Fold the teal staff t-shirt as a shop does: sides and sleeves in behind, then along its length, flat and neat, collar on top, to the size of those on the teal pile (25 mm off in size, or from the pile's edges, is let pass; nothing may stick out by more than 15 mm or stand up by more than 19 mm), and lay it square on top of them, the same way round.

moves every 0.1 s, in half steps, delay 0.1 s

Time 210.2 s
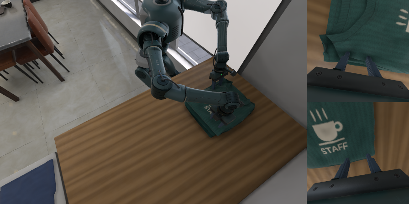C559 R575691332501600497553498415050e501625347 L595703401513597479414500448049e590622482

R499536498
R500534500
R500530500
R500524500
R500516500
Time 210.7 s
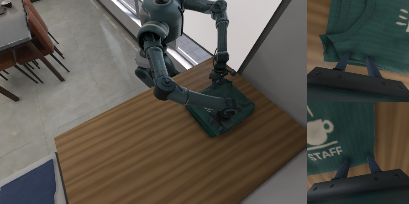C559 R576700330501600497553497415050e504628348 L595703401513597479414500448049e590622482

R498512501
hold
hold
R499502498
R497504497
R494504496
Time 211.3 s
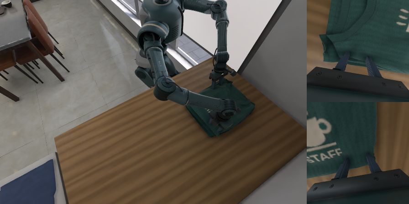C559 R576702330501600497553497415050e504629348 L595703401513597479414500448049e590622482

R492502496
R492502496
R494502496
R493502494
R493502494
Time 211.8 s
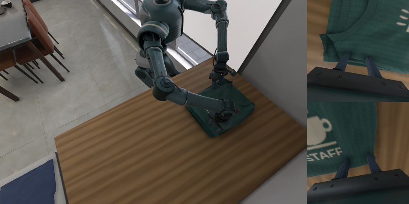C559 R574702330501600497553497415050e503629348 L595703401513597479414500448049e590622482

R494502496
hold
hold
hold
hold
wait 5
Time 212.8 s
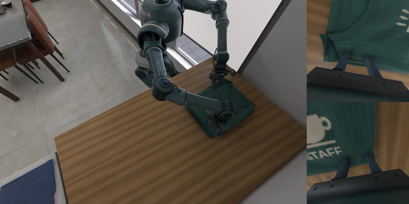C559 R573702329501600497553497415050e502629347 L595703401513597479414500448049e590622482

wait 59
R500478500 L499478498499502503500
R500456500501498497496 L502456499499502503497
R499444504502498495500 L514448508497500497500
R498446513504496492490 L523452515494500496497
R498448518505496492494 L531460521490500495500
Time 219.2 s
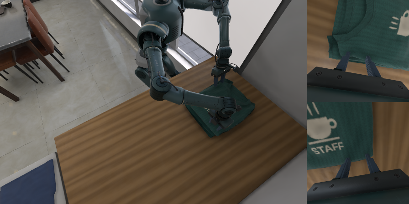C559 R573693330503600498554497416042e499627347 L597694402514596477414500449043e592618485

R496450518507494489496 L536464523489500493497
R496458523505494490500 L541474525489500493500
R495464527505492490494 L546488528492500495496
R494468530504492488500 L547496530492500495500
R494468530506492487495 L549496529490500495497
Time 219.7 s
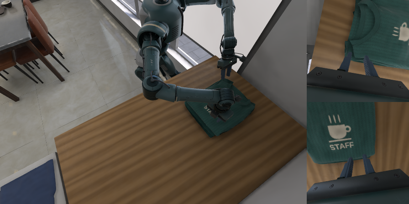C559 R572681336513599503558495419030e491625347 L608687409518593468414500449036e598612496

R494468530506492487500 L547494530490500495500
R495470532504492488496 L550494531492500495496
R494468530504492488500 L550494531491500493500
R493470528505492490500 L544494527492500495500
R496482518504494492500 L528498518495500498500
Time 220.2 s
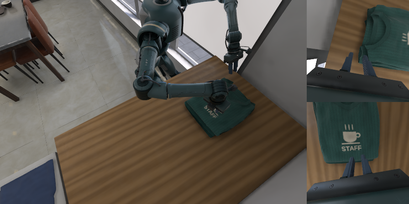C559 R570673344524597509563491423021e482625347 L621686417523589460414500449029e603611508

R500494506501498497500
hold
L499500498
R503500503
R521500518
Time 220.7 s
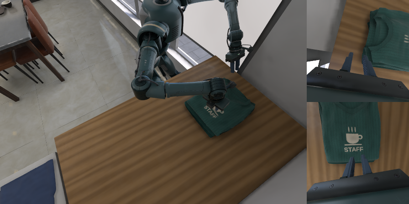C559 R570671346526596510564490424021e481625347 L623685419524588459414499449029e604611511

R541498532e542488498 L500500500
R553498540500498500500e548482497
R556496541e551486499
R553496540
R550498537500498500500
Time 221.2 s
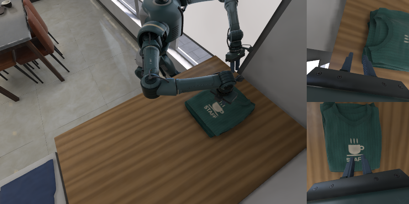C559 R582670355526596510565490425021e491622347 L623685419524588459414499449029e604611511

R532498524
hold
hold
hold
R523500517
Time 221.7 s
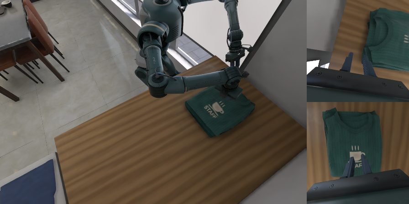C559 R587670359526596510566490425021e498621347 L623685419524588459414499449029e604611511

R547500534501498497500
R556502541
R554502542499498498500
R553500540499498498500
R551500539
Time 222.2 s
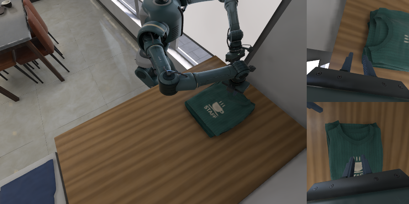C559 R599670368527596511567489426021e509620349 L623685419524588459414499449029e604611511

R530500523501500497500
R512500509
hold
hold
R501504496494486502504 L499502498
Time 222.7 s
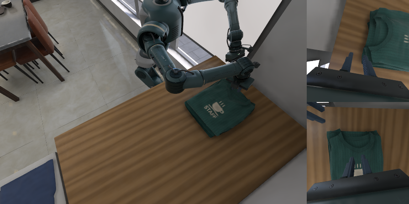C559 R605670372528595511567489426021e516620351 L623685419524588459414499449029e604611511

R501510491489474504508 L499502496503500501500
R500512489489468504500 L498504494505500502500
R502512489489468504504 L499504496
R502510489489468504500 L497504497503498501500
R502510489486468503504e510494505 L497504497503498501500
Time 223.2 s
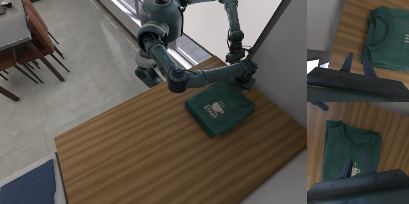C559 R605673370522597509583486446033e518620352 L622686418523589461414500449029e603612509

R502510489486468503500e510494505 L498504494505500502500
R502510489489470504504e510498505 L498504494
R502512487489470504500 L499502496503500501500
R502512489489470504504 L499502496503500503500
R502510489489470504500 L498502494505500502500
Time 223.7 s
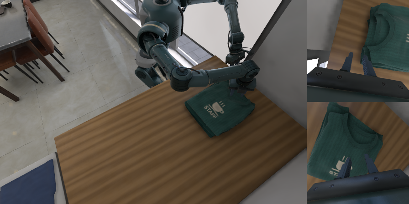C559 R606676367518598503595484475045e521620353 L622687416521591464414500449029e603613507

R502512489489468504503 L496504495
R502514489489468504500 L496504495503500501500
R503518490491468505503 L497506497505500502500
R503520490494468507500 L499508496505500502500
R501522491494468507503 L498508494505500502500
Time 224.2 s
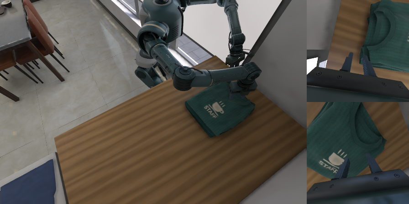C559 R606680364513599499599487506051e524621354 L621688415520593468414500449029e602614504

R501522491494468507500 L496508495505500502500
R501520491494468507503 L497506497503500503500
R501522491492468507500 L497506497503500503500
R501522491492468507504 L496508495505500502500
R501522491494468507500 L498508494505500502500
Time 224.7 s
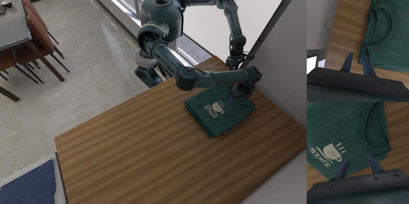C559 R607685361508600496594494533057e528623356 L620690414517594471414500449029e601616501

R503522490496470506500 L499510496505500502500
R502536495497482503500 L499518498
R499548498498494501500 L499526498
R500546500 L500530500
R500536500 L500530500
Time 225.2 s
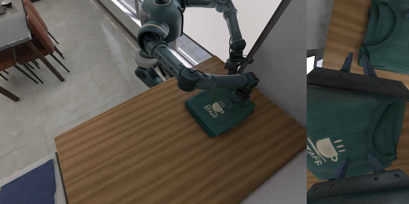C559 R607695360504600493586500552061e530627357 L620695413516595475414501449029e600619498

R500528500 L500528500
R500522500 L500524500
R500516500 L500520500
R500512500 L500514500
R500508500 L500508500
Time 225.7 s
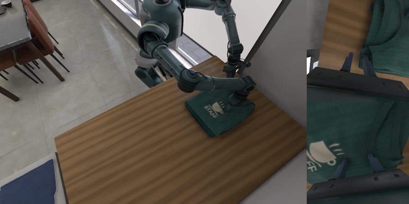C559 R607701360505600493586499552061e531630358 L620702413516595475414501449029e600623497

hold
R497504499
hold
hold
hold
L499504498501500502500
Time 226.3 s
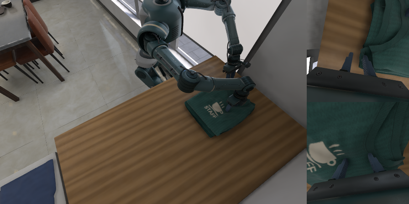C559 R607702360505600493586499552061e531630358 L620702413516595474414501449029e600624497

L499508496
L499508492
L500504489
L500502487
L498500488
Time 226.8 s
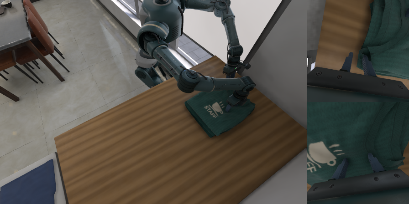C559 R607702360505600493586499552061e531630358 L620703412515596475414500449029e599625495

L498500488
R500502500 L498500490
L500500489
L501500491
L498502494
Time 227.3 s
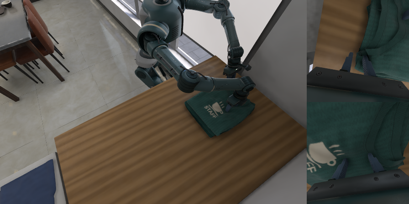C559 R607702360505600493586499551061e531630358 L619703409515596475414500449029e598626492

hold
hold
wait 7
L503488501
L503476501498500501500
L503470503
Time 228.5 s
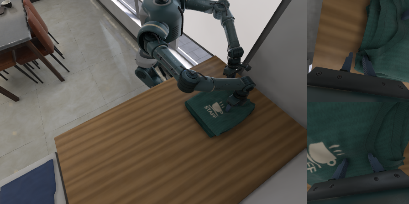C559 R607702360505600493586499552061e531630358 L619703408515596475414500449029e597626492

L503472508497500499500
L506474511495500498500
L506474511494500496500
L507474512494500496500
L506476515492500496500
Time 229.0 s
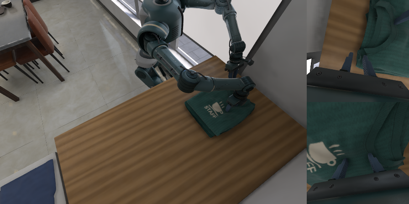C559 R607702360505600493586499552061e531630358 L620695410517594471414500449029e600621497

L506478517492500496500e509472531
Re503492501 L505480519492500495500
L507480519490500495500
L507480519490500495500
L507482519492500495500
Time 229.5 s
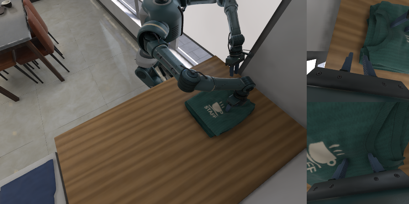C559 R607702360505600493586499552061e531629358 L622689415521591464414499449029e602613505

L504480518492500495500
L504488511
L501496504
L499500498500500500500
hold
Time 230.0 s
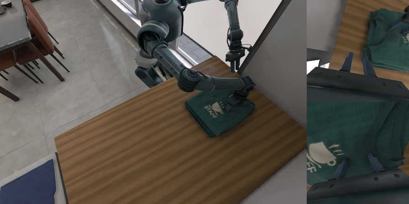C559 R607702360505600493586499552061e531629358 L623685419524588459414499449029e604610511

hold
R502478499 L499502498500500500503
R504454501498500501497 L497502497501500497507
R518448502495500498500 L491500493
R534454505489500493495 L485498488500500500504
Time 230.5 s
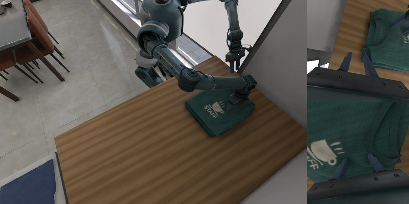C559 R607697360505600493586500551060e531627358 L623685418524588459414500449036e604610510

R545464507484500491500 L484500485
R550472507481500490497 L481502483500500500503
R555486503481500488500 L483504483
R558498502479500489500 L485504482499502503503
R560504501479502489500 L486504484
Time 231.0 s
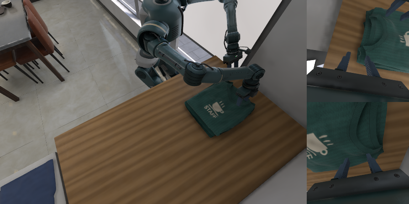C559 R619688361513597479586500551052e538623363 L618686414525588459414500449043e602610506

R562504501479500489495 L486504484499502503503
R560504501479500489500 L486504484
R556506501479500490500 L485508482499500503500
R537512501486500492500 L482522481
R518520502494500496500 L482536481
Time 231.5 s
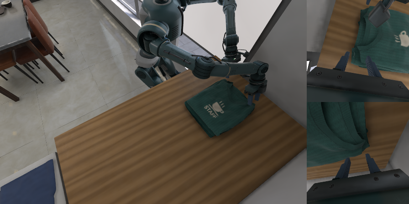C559 R635689361521589460586502550047e550625374 L614687410522588458414498450049e601612503

R506528500 L487542488
R502532499 L494542496
R499532503 L500534500
R498530501 L500530500
R500526500 L500526500
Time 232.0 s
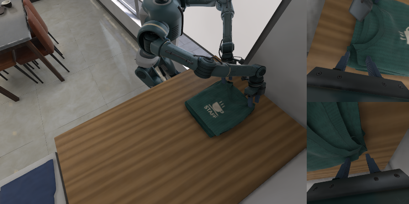C559 R637697362523588458586502550047e552630377 L612697407522588458414497450049e600618498

R500522500 L501522502
R500516500 L501516502
R500512500 L500512500
R500510500 L500510500
hold
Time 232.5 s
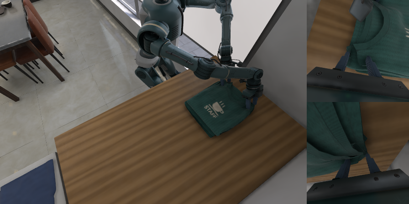C559 R637702362523588458586502550047e553633378 L612702407522588457414497450049e600621498

hold
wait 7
R497504499 L499504498500502500500
R495504498 L496504495
R492502496 L493504494
R492502495 L492502495
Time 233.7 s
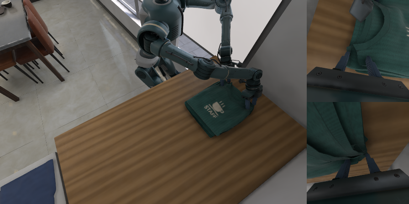C559 R637702362523588458586502550047e553633377 L611703407521588457413497451049e600622497

R492502495 L492502495
R492502495 L492502495
R491504493 L492502495
R491504493 L490502495
R491502493 L492500495
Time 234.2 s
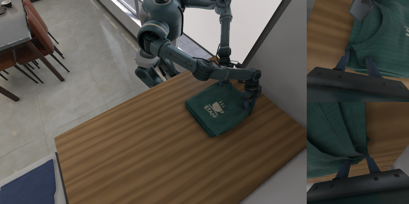C559 R635702361523588458586502550046e551632375 L609703406522588457413497450049e599622496

R489502493 L492500495
R489502493 L492502495
L492502495
R496504495
R497504497
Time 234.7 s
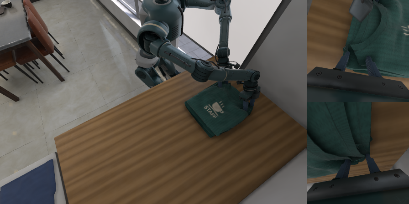C559 R633702360523588458586502550046e549631373 L607703405522588457413497450049e599621495

L499502498
hold
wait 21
R499502498 L503502501
R501502497 L505500502
R504502499 L505500502
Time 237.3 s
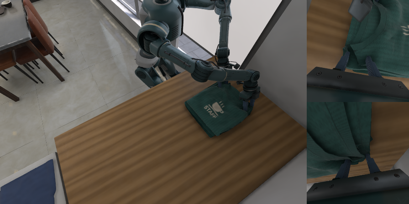C559 R633702359523588458586502550046e549631373 L607703404522588457413497451049e599621495

R505502502 L507502502
R507502502 L510502503
R507502502 L510502505
R508502504502498499500 L508502505
R508502505 L508502505500498500500
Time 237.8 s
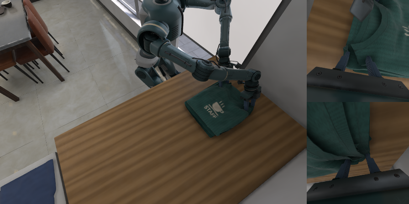C559 R634702360523588458586502550047e551632374 L609703405521588457413497451049e599622496

R508502505500500500500 L510502505
R508504505 L510502505
R508504504 L510502505
R508502504 L508500504
R508502504 L507500502
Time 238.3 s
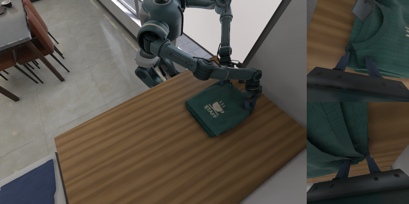C559 R636702361523588458586502551047e552633377 L611703407522588457413497450050e600622497

R505502502500500500500 L505502502500502500500
R504500501498502505500 L503500503498504505500
R503498501495506508500 L503498501495506508500e507506514
R503498501493508511500 L502496499493506509500
R502498499495506508500 L502496499495504508500
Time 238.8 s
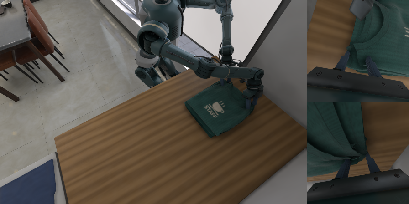C559 R637702362519588456587506549047e555633380 L612703407517587455412493452050e601623500

hold
L499500498498502501500
R499500498
R500500500500500500500 L500502500500500500500
R500500500
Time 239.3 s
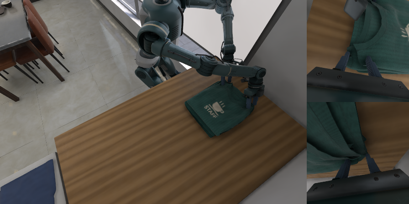C559 R637702362514587453588510546047e557634384 L612702407513587452412488455049e602624502

L500500500
R500500500500500500496 L500500500500500500497
R503500501 L500500500502500499500
R506500504500502500493 L501500502502500499496
R506500504 L503500503
R506500504500500500496 L506502504501500502496
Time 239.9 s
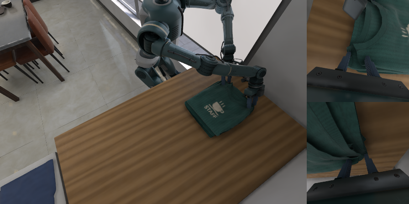C559 R638702362514587453588511546039e558634385 L612702407513587453412489455043e602624502

R505500502498500501500 L505500502499502503500
R505502502499502503496 L503500503499502503496
R503500503499502503500 L503500503499502503500
R503500503499502503496 L505500502499502503495
R504500501497502503500 L504500501499502503500
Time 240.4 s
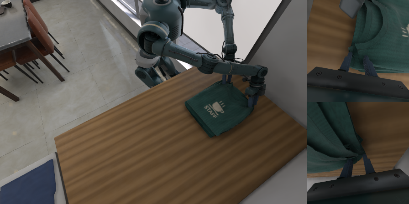C559 R639702363512587452589512545031e560635388 L613702408511587452411487456035e603625503

L504500501499502503500
R503500501 L503500501498500501500
hold
hold
hold
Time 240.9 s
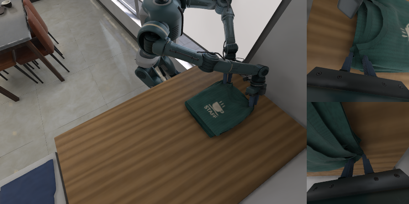C559 R640702363510587451589514544027e561636392 L614702408509587451411485457030e603626504

hold
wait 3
R497474499500502500500 L503474501501498497500
R493450498502504499507 L503450503503498497503
R480444497508512493500 L505448507504498494500
R465456498514520486514 L503464509504496494503
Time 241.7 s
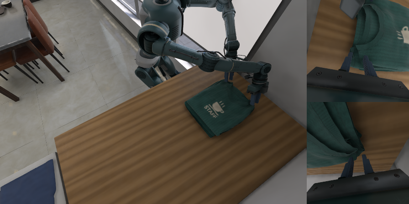C559 R639695363510587452590513542031e560633389 L615695409512587452411487455033e603622505

R458462496517522483500 L503472509504496494500
R456464497517524483506 L503472509504496494500
R452476496517526487500 L503480509502496495500
R449490495516528492507 L502492506501498496500
R449496493514530493500e460488461 L501496502501498497500
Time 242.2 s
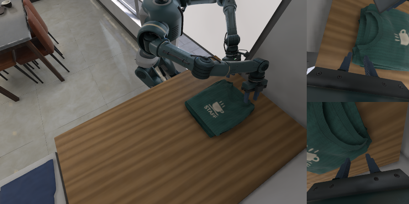C559 R627686362513592462598495521051e548624371 L616689412518588455413493452036e603615506

R446496492512530493506e457486463 L501496502503498497503e495488491
R446494492512530493500 L501494502e495486493
R446494492515530494506 L501494502501500497500
R448494491515530494500 L501494502501498497500
R449496493514530493507 L503494501501498497500
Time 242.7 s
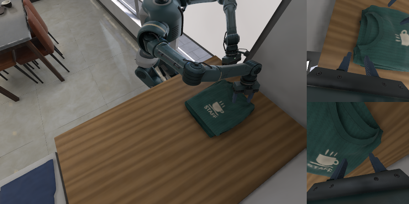C559 R612685360510595471599488492066e536621361 L616687412521588457413496451039e602612505

R449494493514530493500 L503494503501498497500
R447494494512530493506 L503496503503498497500
R449494493512530493500 L501496504
R449496493513530495506 L501494502501498497500
R450500491514530497500
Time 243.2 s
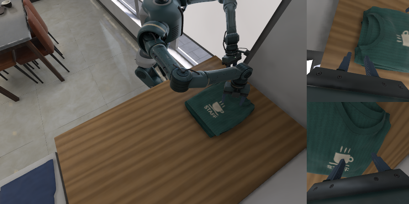C559 R598683358510598481591483463083e521621353 L616686413524588459414499449039e602610505

R450504491513532500506
R450508491511532500500
R452510490509532501506 L500500500
R452508490510532503500
R450508491511532502505
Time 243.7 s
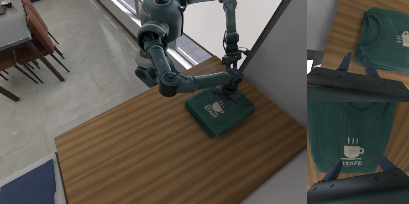C559 R586684356507599488578487439097e509623349 L616685413524588459414500449039e601609505

R450508491511532502500
R452510490510530503500
R453522489508526504500
R458534490507522502500
R472540493504512501500
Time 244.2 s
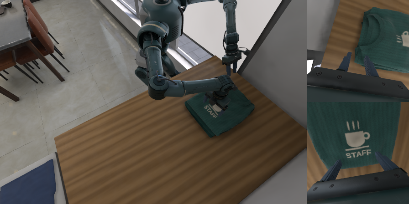C559 R572689353502600496556496417102e497625347 L616685413524588459414500449039e601609505

R489542498503504501503
R498540501
R502536499
R500530500
R500522500499500498497
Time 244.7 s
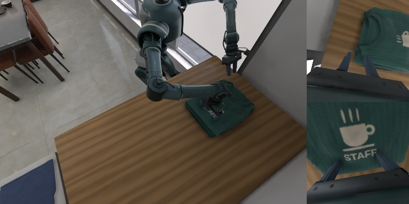C559 R569699352501600498553498415105e495628347 L616685413524588459414500449039e601609505

R500516500
R500510500
R500506500
hold
hold
R500504500501500502503
